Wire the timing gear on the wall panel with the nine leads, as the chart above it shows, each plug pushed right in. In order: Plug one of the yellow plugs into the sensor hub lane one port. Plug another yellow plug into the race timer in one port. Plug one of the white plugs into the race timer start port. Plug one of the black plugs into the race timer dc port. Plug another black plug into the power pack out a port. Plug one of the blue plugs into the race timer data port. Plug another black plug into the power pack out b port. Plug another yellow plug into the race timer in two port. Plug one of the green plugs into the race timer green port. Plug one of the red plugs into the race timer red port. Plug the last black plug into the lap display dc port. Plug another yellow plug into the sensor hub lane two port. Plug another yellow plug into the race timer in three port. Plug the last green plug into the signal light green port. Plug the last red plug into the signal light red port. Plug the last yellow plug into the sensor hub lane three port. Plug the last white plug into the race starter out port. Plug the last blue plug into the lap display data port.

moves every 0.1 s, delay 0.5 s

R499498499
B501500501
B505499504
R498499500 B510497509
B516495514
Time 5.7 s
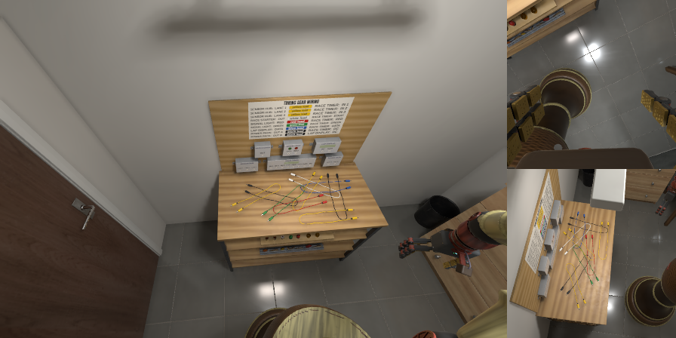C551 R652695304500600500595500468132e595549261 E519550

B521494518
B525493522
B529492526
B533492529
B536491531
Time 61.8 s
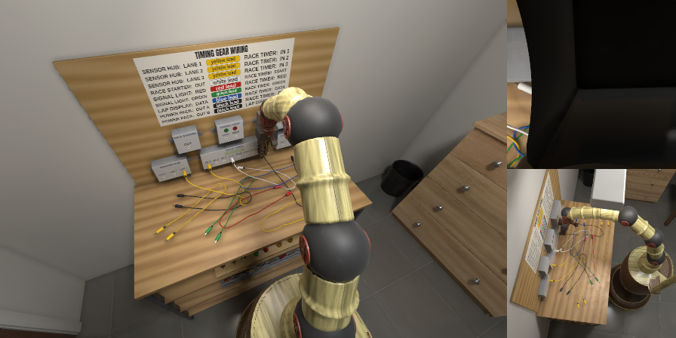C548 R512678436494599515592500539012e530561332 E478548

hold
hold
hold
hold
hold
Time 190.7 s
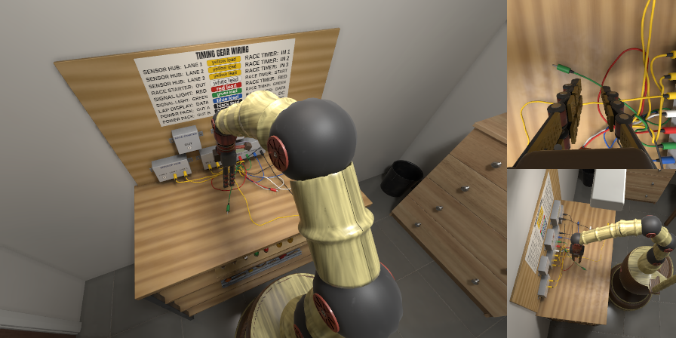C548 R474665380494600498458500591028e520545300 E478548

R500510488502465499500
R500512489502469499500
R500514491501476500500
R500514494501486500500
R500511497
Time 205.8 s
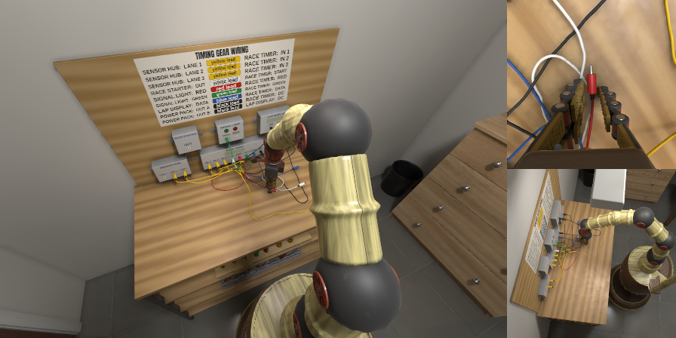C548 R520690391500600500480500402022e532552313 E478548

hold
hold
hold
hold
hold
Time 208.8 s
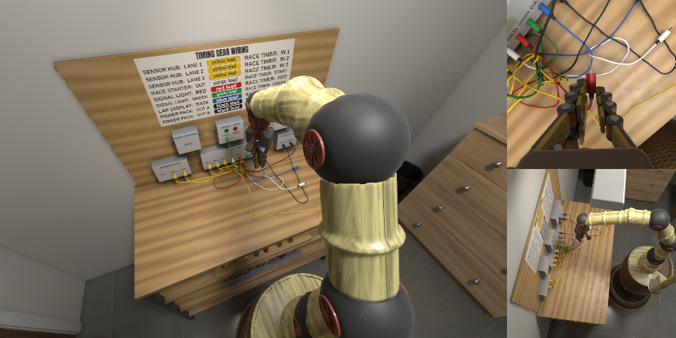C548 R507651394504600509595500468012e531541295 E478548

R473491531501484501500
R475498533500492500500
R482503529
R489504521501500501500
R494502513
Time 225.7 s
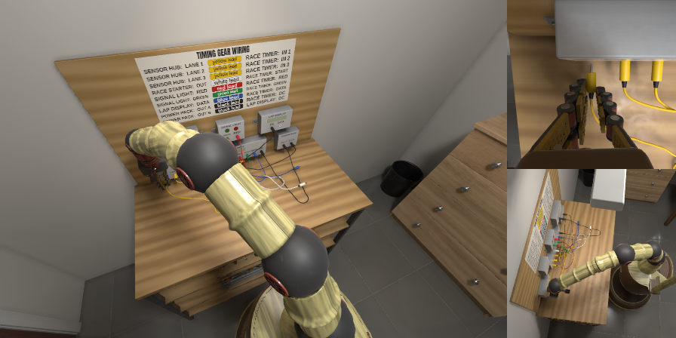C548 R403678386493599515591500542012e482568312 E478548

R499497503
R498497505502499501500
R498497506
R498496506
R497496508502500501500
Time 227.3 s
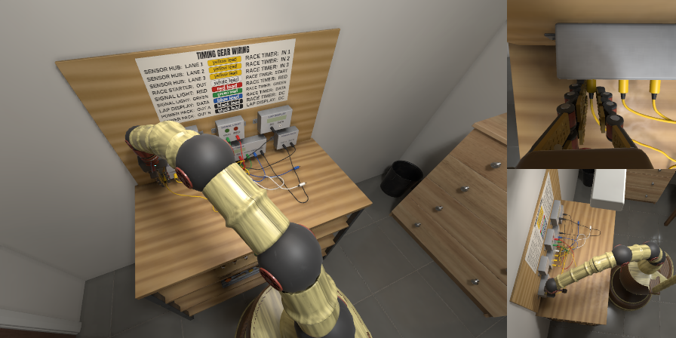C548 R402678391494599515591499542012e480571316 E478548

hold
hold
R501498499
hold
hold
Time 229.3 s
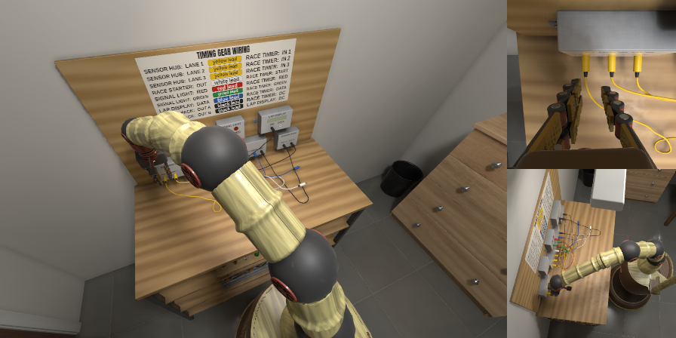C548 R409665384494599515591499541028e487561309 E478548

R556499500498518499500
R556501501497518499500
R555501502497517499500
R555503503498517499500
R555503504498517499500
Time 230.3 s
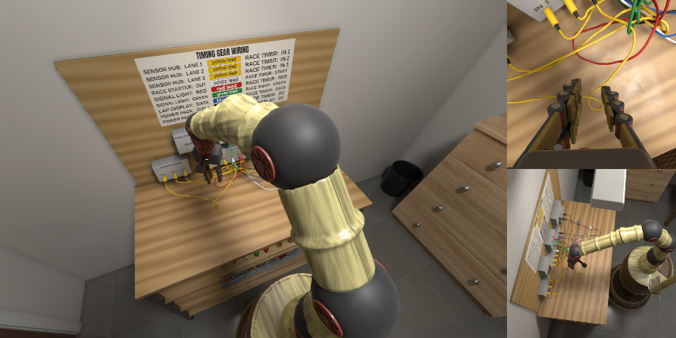C548 R464662382501600510599501485028e515545297 E478548

R554505507498516500500
R554505507499516500500
R555505507499516500500
R554506508499516500500
R554507509499516500500
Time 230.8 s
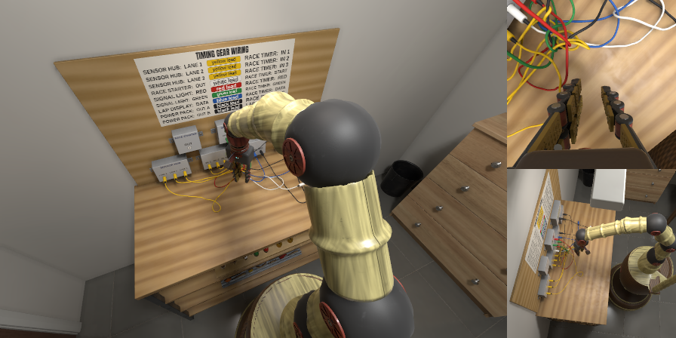C548 R492665385502600506590501457028e525543296 E478548

R553508509499515500500
R553508509499515500500
R552509509499515500500
R550510509499515500500
R543511508500512500500
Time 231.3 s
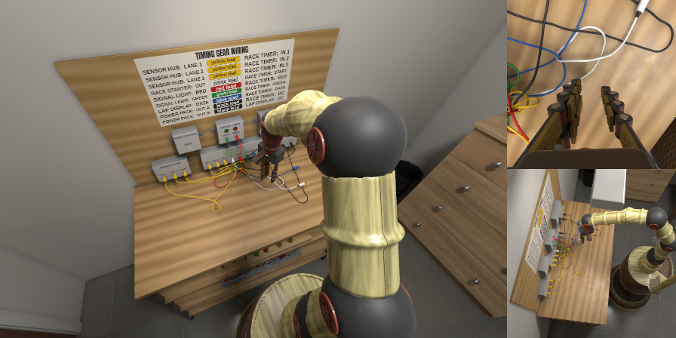C548 R520668389501600503574501432028e533543299 E478548

R535511507500509500500
R522511504
R511510501
R503506499
R501500499501500499500
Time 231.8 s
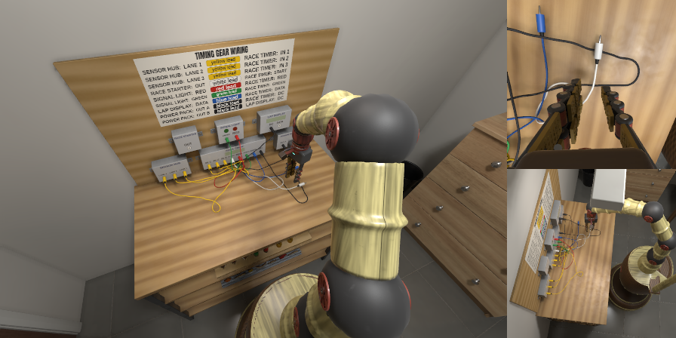C548 R546674394500600500552500415028e541546306 E478548

R500498500
hold
hold
hold
R498498499
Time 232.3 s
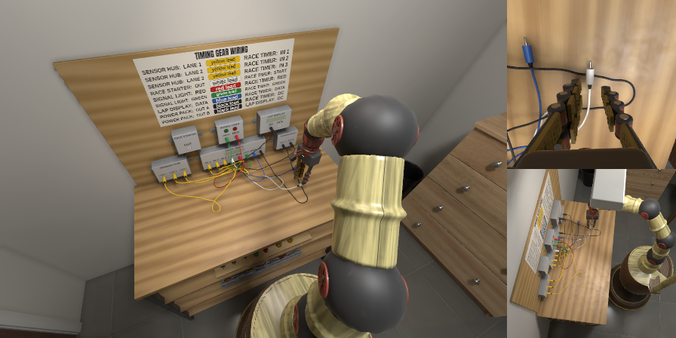C548 R555679396500600500548500412028e545549310 E478548

hold
R498498498
hold
hold
R500499499
R503501501500500500495
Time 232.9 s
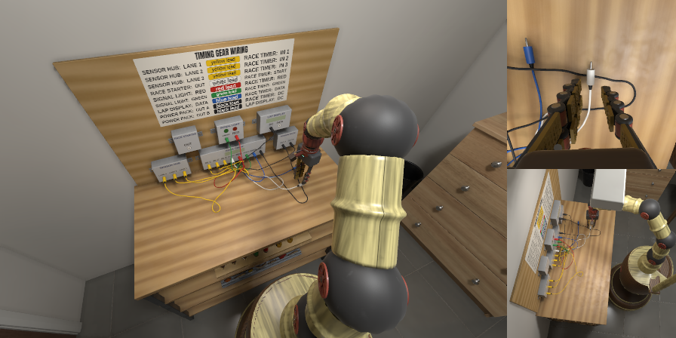C548 R554679396500600500547500412028e545549310 E478548

R508504504
R514510507500503500500
R518516509500506500500
R516522507500506500500
R509523503501504500500
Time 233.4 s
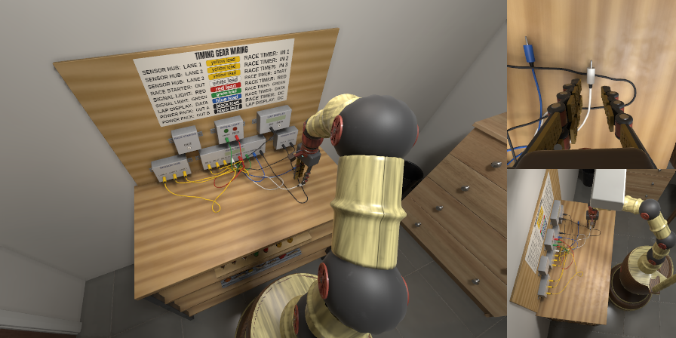C548 R554679396500600500547500412028e545549310 E478548

R502518500
R500510498
R496504497
R491504494
R486503492
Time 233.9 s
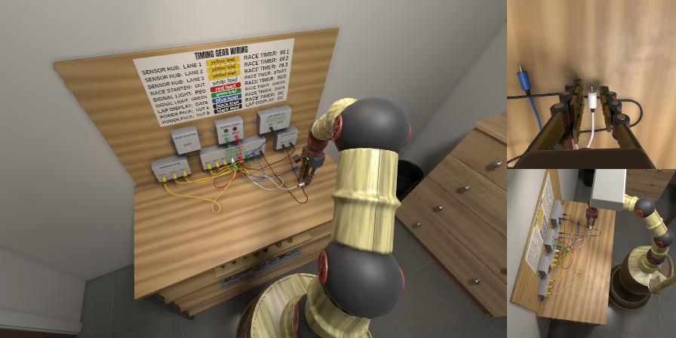C548 R561688400499600499541500409023e548554317 E478548

R483503490
R483503490
R483503489
R488502491
R496500494
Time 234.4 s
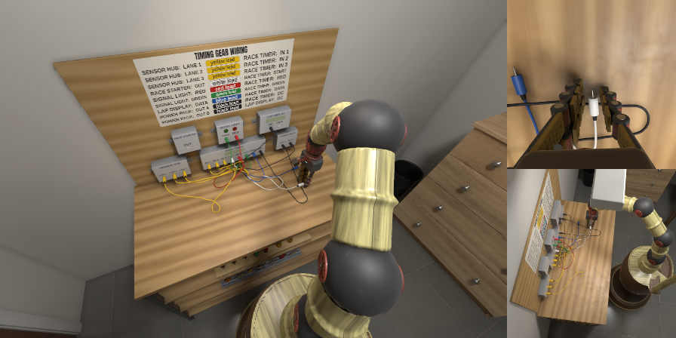C548 R560691400499600501540501408023e548555319 E478548

R502499496
R502499497
hold
hold
R495500495499498499500
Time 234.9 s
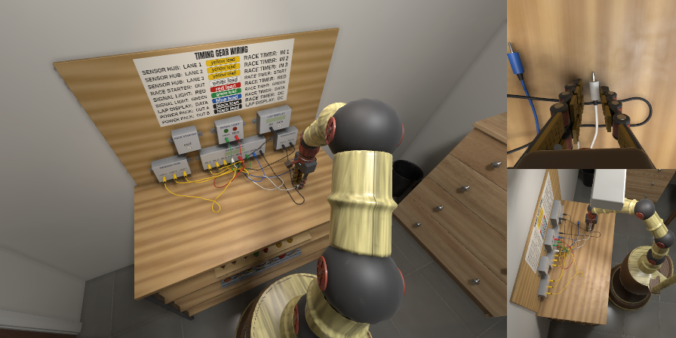C548 R553691397500600502540502408024e545554316 E478548

R491501493499498499476
R492501493499498500500
hold
hold
hold
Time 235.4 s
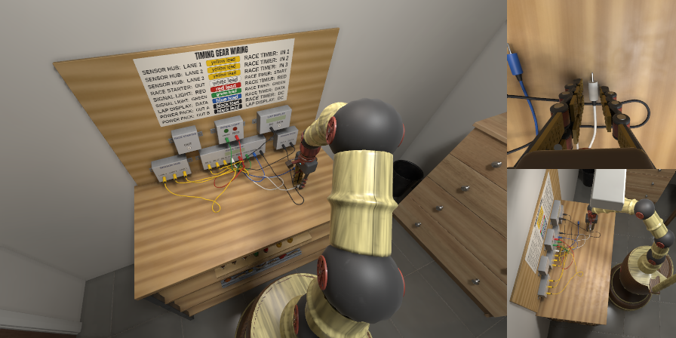C548 R554691397500600501540501409024e546554316 E478548

hold
hold
hold
hold
hold
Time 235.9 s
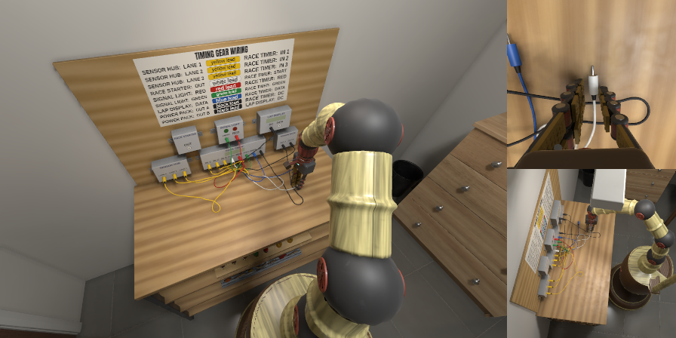C548 R552691396499600501542501409017e545553315 E478548

hold
hold
R499494497
R498486497
R495474497
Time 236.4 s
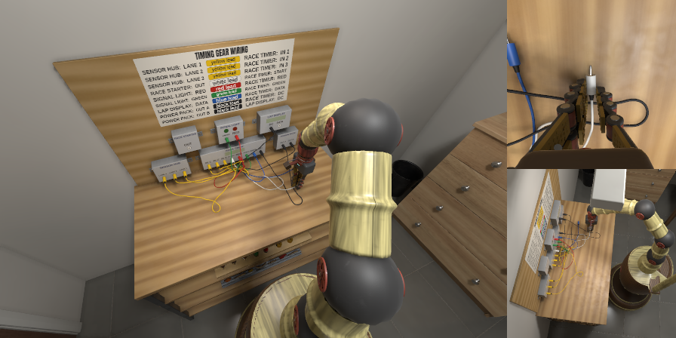C548 R552691396500600500542501409012e545553316 E478548

R490466496500497500500
R481462492500489500500
R473462489500481500500
R467465488500475500500
R463469488499471500500
R461473487499470500500
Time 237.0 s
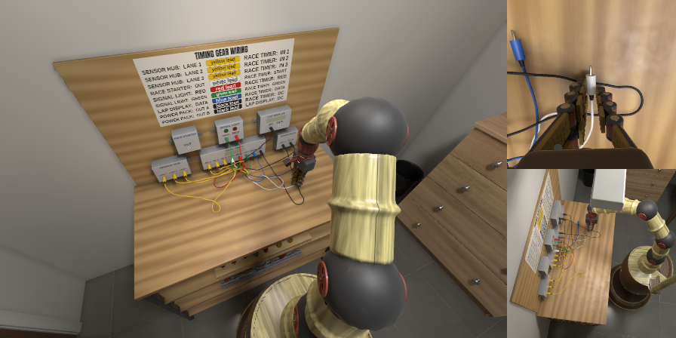C548 R550684394500600500543500410012e544551313 E478548

R459476487499470500500
R458478488499470501500
R457479489499470501500
R456480489500471501500
R454481490500472501500
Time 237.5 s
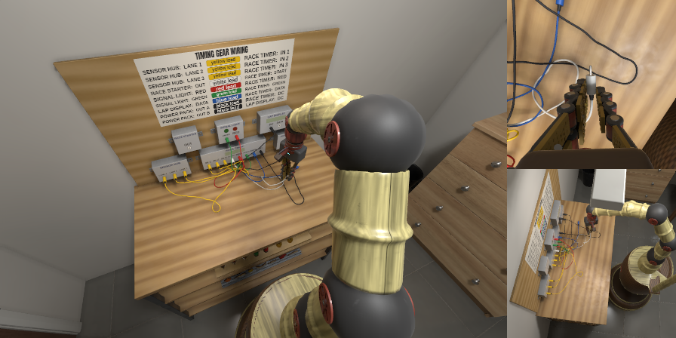C548 R535667389501600500575500434012e539544300 E478548

R453482491499473501500
R452483493499474501500
R450484494500476501500
R449485495500478501500
R449486497499481501500
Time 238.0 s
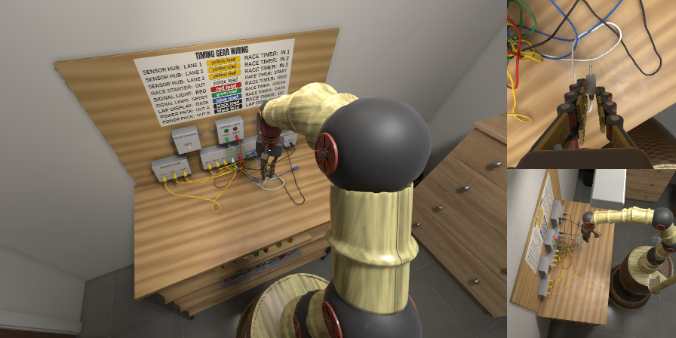C548 R512656383501600501598499482012e534540292 E478548

R448487500499485501500
R448489504500490501500
R450491506500495501500
R457493508500498502500
R465494509
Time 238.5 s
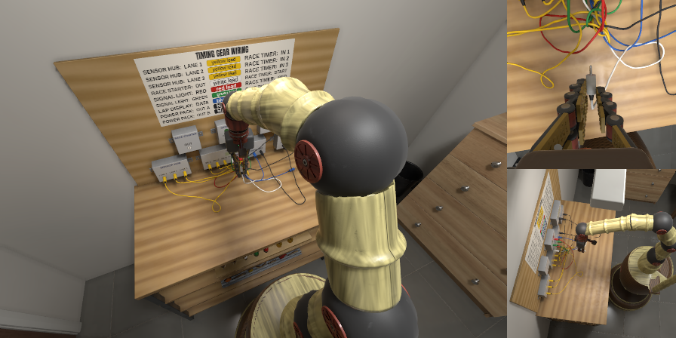C548 R486648380501600500597499526012e527539291 E478548

R475496508
R484498506
R493498503
hold
hold
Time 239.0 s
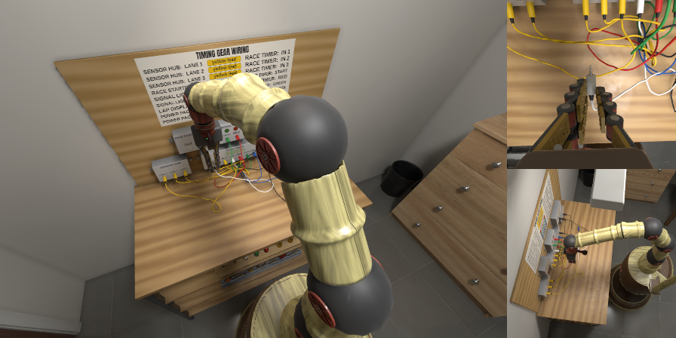C548 R461643383501600500592499539012e517543298 E478548

hold
hold
hold
R502499500
hold
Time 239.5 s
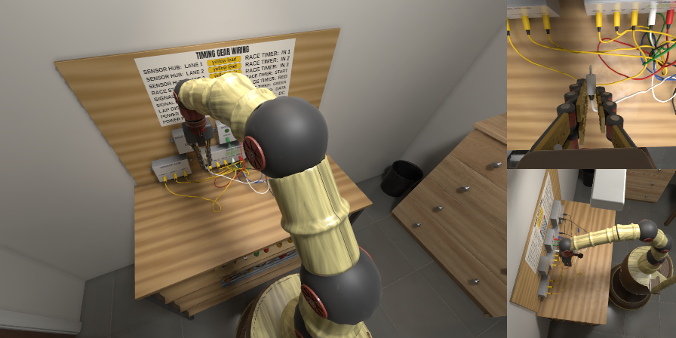C548 R454643385500600500592500538012e512545302 E478548

hold
R502498499
hold
hold
R496498503
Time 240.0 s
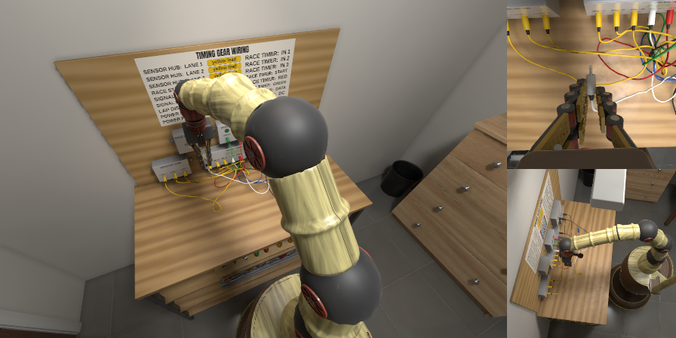C548 R455643385500600500592500538012e512545302 E478548

R490498507
R481499513
R474499518
R472500520
R474501521
R481501516
R488500511
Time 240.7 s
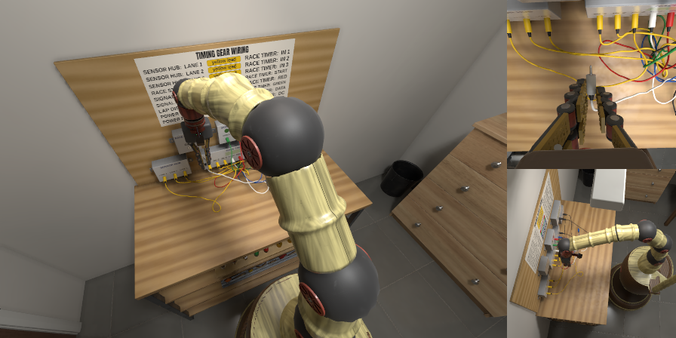C548 R452643387500600500592500538012e511546304 E478548

R495499505
hold
hold
hold
R501498500
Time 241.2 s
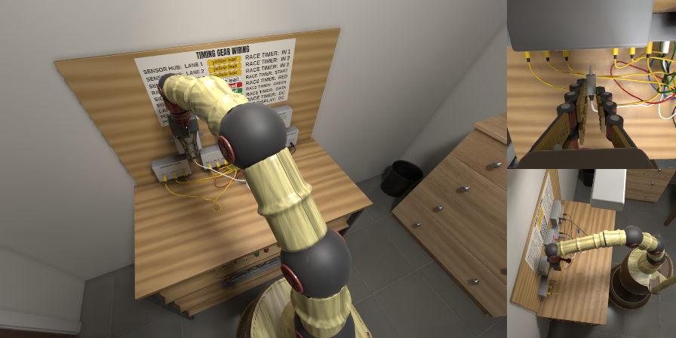C548 R439644397500600499592500538012e501554314 E478548

R501498502499499499500
R500498504
R499498505499499499500
R499498504499499500500
R499497504
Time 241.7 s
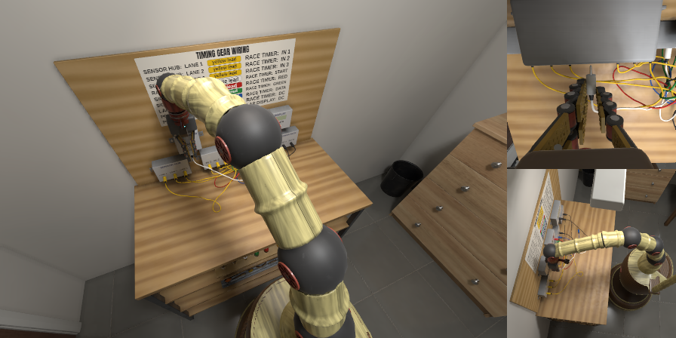C548 R437644398500600500592500538012e500556315 E478548

R500498504
R500498504
R499498505
R499498505
R499498504
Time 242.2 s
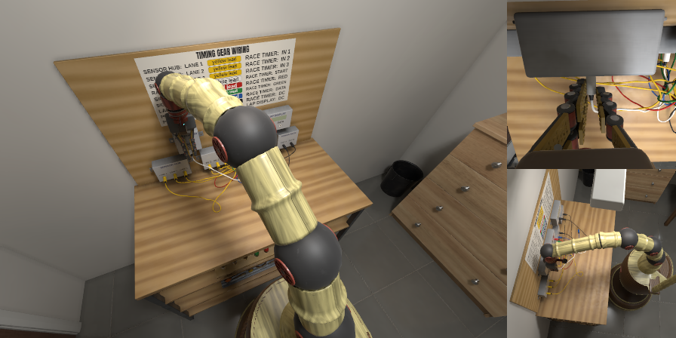C548 R437644400501600498592500540012e498558318 E478548

hold
hold
hold
R500498501
R500497503
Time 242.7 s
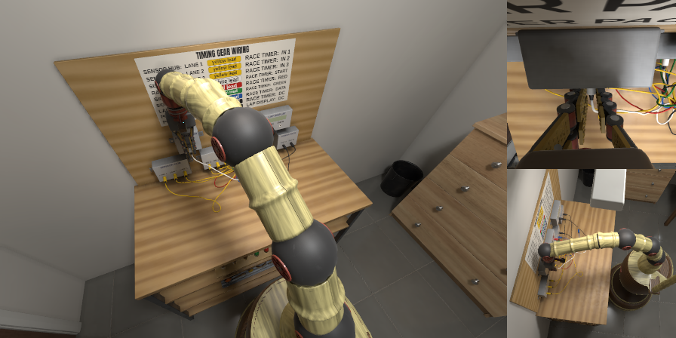C548 R436644403501600497592500540012e497560320 E478548

R499497505501500501500
R498497506502500501500
R498496507
R498496508
R498496507
hold
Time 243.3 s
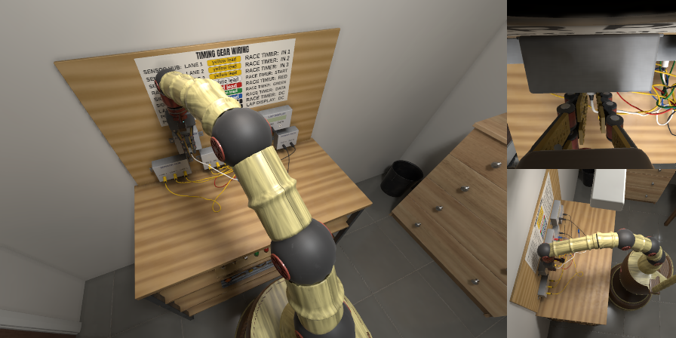C548 R435644404501600497592500540012e496561321 E478548

hold
R500497502502500501500
R501498500500500500516
hold
hold
